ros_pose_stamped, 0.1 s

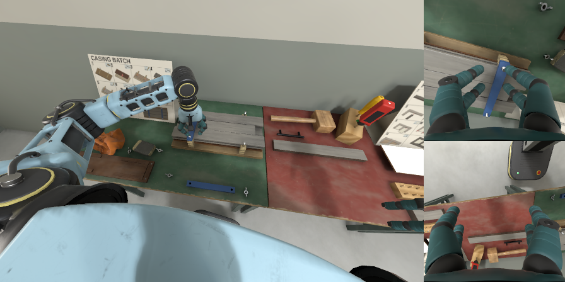R 245 -402 291, 0 0 -100, 0 100 0, 112, tips 19 -66 131, 19 66 131, -19 66 131, -19 -66 131. L 433 188 147, 0 0 -100, -38 93 0, 34, tips 18 25 131, 19 -25 131, -19 -25 131, -19 24 131. Base. Head 16 58. Camera 118 18 619, 51 15 -85, 27 -96 0
right_pose: {position: {x: 0.2446, y: -0.4022, z: 0.2908}, orientation: {x: 0.000, y: -1.000, z: -0.002, w: 0.000}}
right_gripper: {position: 0.1117}
right_thumb: {thumb_x: 0.0186, thumb_y: -0.0659, thumb_z: 0.1311}
right_index: {index_x: 0.0186, index_y: 0.0657, index_z: 0.1312}
right_middle: {middle_x: -0.0186, middle_y: 0.0657, middle_z: 0.1312}
right_ring: {ring_x: -0.0186, ring_y: -0.0657, ring_z: 0.1312}
left_pose: {position: {x: 0.4333, y: 0.1878, z: 0.1473}, orientation: {x: -0.193, y: 0.981, z: 0.000, w: 0.001}}
left_gripper: {position: 0.0336}
left_thumb: {thumb_x: 0.0182, thumb_y: 0.0249, thumb_z: 0.1308}
left_index: {index_x: 0.0186, index_y: -0.0249, index_z: 0.1308}
left_middle: {middle_x: -0.0186, middle_y: -0.0248, middle_z: 0.1309}
left_ring: {ring_x: -0.0186, ring_y: 0.0244, ring_z: 0.1309}
base: {forward: 0.0000, left: 0.0000, turn_left: 0.000}
head: {pan: 0.278, tilt: 1.013}

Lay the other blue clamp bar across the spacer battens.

right_pose: {position: {x: 0.2447, y: -0.4022, z: 0.2908}, orientation: {x: 0.000, y: -1.000, z: -0.001, w: 0.000}}
left_pose: {position: {x: 0.4063, y: 0.1688, z: 0.1549}, orientation: {x: -0.290, y: 0.957, z: 0.000, w: 0.001}}
left_gripper: {position: 0.0338}
left_thumb: {thumb_x: 0.0182, thumb_y: 0.0243, thumb_z: 0.1311}
left_index: {index_x: 0.0186, index_y: -0.0254, index_z: 0.1308}
left_middle: {middle_x: -0.0186, middle_y: -0.0245, middle_z: 0.1309}
left_ring: {ring_x: -0.0186, ring_y: 0.0241, ring_z: 0.1309}
base: {forward: 0.0001, left: 0.0002, turn_left: 0.000}
